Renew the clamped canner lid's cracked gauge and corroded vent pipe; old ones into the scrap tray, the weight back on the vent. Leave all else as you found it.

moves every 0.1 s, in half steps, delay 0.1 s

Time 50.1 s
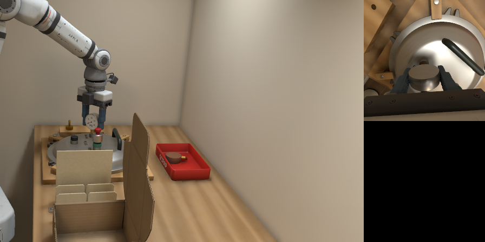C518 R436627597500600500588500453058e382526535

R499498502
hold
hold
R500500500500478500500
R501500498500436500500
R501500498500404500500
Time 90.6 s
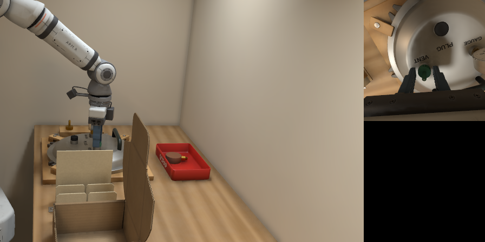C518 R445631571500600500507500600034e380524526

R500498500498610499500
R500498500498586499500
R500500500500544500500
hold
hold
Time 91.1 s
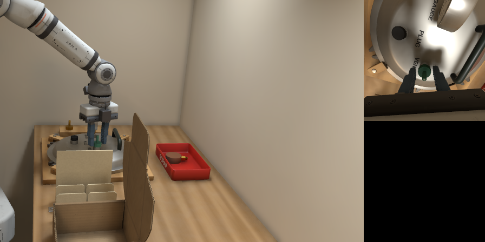C518 R445631571500600500576500565034e380524526

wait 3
R498502499
hold
R500500500
hold
hold
R500500500500500500465
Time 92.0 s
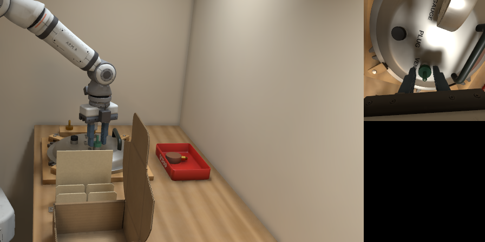C518 R445632571500600500576500565034e380524526

hold
hold
hold
hold
hold
R498500499500476500500
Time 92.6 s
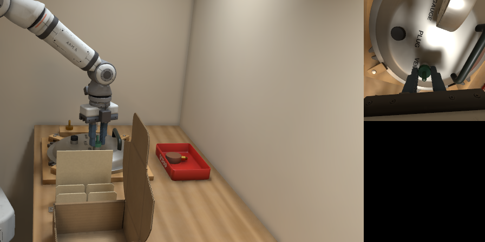C518 R445632571500600500576500565024e380524526

R498500499500434500500
R498500499500402500500
R498500499500390503500
R498500499500388503500
R498500499500388503500
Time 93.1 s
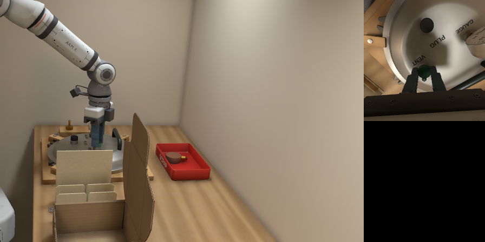C518 R445632571500600500506500600024e380524526

R498500499499390502500
R498500499500390503500
R498498499500390503500
R498498499499390502500
R498498499499390502500
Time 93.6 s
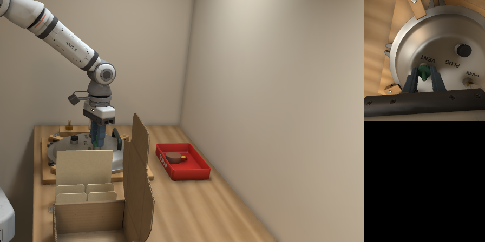C518 R445631571500600500420500559024e380524525

R498498499500388503500
R498498499500388503500
R498498499500390503500
R498500499499390502500
R498500499499390502500
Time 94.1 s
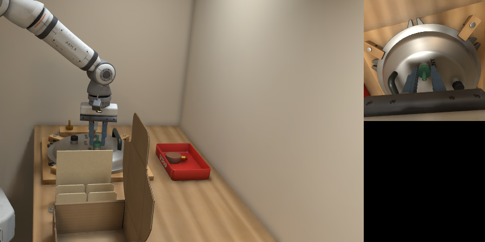C518 R445631571501600500404501474024e380524525

R498500499497390503500
R498500499497390503500
R498500499499388504500
R498498499499388504500
R498498499499390502500
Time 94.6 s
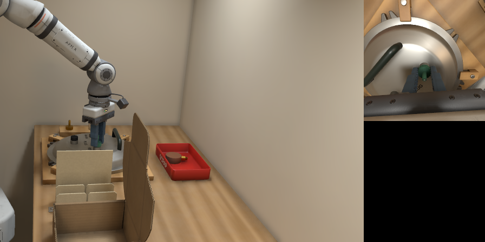C518 R445631571500600500480500402024e380524525

R498498499499390502500
R498500499499414502500
R498500499499456502500
hold
hold
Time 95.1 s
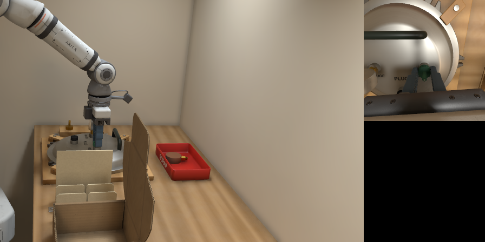C518 R445631571500600500538500408024e380524525

R498500499499500502510
hold
hold
hold
R500498500500508500500
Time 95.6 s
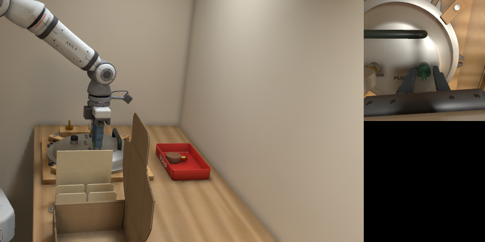C518 R445631570500600500539500408034e380524526

R500498500501544498500
R500500500500586497500
R500500500498606499500
R500500500498610499500
R500500500501610498500
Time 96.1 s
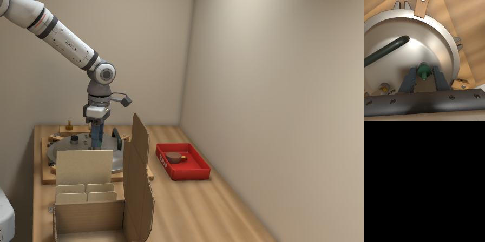C518 R445631570500600500469500405034e380524526

R500500500501610498500
R500500500498610499500
R500500500498612499500
R500500500498612499500
R500498500501610498500
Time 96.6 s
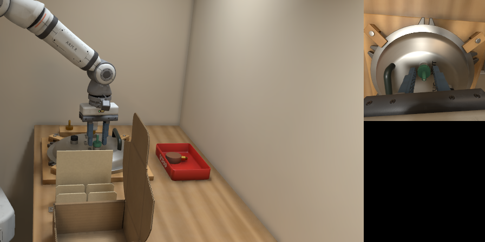C518 R445631570500600500403500475034e380524526

R500498500501610498500
R498500499500610500500
R500500500498610499500
R502500501498610499500
R500500500500610497500
